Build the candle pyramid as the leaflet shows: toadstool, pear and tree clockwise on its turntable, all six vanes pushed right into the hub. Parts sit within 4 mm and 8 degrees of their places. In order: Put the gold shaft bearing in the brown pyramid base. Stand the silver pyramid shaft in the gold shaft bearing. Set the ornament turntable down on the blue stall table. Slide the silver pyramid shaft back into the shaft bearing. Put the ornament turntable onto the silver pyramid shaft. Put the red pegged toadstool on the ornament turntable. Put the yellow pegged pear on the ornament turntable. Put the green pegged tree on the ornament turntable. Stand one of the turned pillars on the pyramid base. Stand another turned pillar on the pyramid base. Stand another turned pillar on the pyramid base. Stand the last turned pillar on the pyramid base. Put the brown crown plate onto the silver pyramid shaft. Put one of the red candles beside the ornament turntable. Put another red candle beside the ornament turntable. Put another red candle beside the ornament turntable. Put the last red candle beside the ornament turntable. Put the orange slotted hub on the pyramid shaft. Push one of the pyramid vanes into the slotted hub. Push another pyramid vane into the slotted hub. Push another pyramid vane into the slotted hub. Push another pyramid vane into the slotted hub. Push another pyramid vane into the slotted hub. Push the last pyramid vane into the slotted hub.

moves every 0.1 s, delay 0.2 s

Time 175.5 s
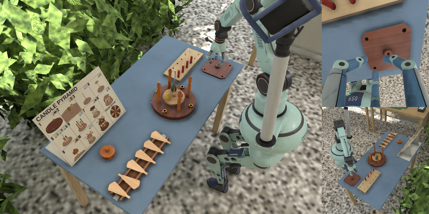C549 R588774587499600500597501524042t500471647i525515646m475514647e605646536

R504510504
R501507502
hold
hold
hold
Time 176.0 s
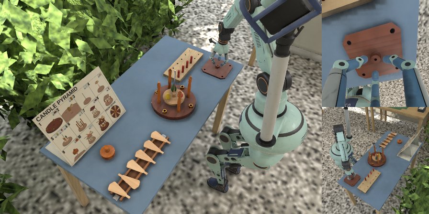C549 R592780592500600500597500523042t500471647i525515646m475514647e605649540

hold
hold
R500506499
R500512499
R500514500
R500513500
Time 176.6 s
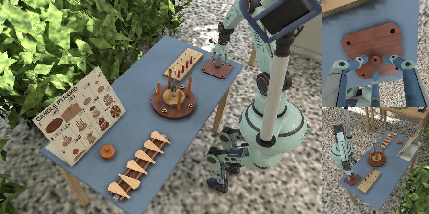C549 R592782592500600500597500523042t500471647i525515646m475514647e604650541

R500510500
R500507500
R500504500
hold
hold
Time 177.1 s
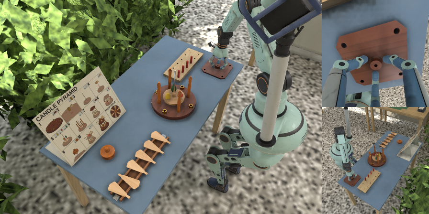C549 R592788592500600500597500523042t500471647i525515646m475514647e603653544

hold
Rt500506500i496498500m505497500
hold
Rt500506500i496498500m505497500
Rt500506500i496498500m505497500
Rt500506500i496498500m505497500
Rt500506500i496497500m505497500
